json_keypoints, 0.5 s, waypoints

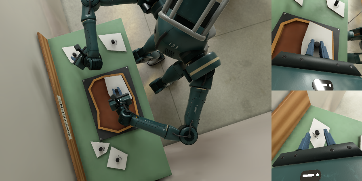R 544 -207 75, 32 -68 -66, -90 -44 2, 46. L 454 77 52, -12 -74 -67, -99 17 -1, 18. Base. Camera 438 234 1154, -7 -9 -99, -86 51 1
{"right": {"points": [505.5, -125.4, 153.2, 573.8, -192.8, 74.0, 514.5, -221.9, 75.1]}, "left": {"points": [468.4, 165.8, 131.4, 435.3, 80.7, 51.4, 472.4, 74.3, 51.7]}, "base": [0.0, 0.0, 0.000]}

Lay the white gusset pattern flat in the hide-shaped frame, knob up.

{"right": {"points": [505.4, -125.4, 153.3, 573.8, -192.8, 74.1, 514.4, -221.9, 75.2]}, "left": {"points": [468.1, 164.7, 119.5, 442.0, 78.7, 39.3, 462.4, 75.0, 39.3]}, "base": [-0.2, 0.2, 0.000]}
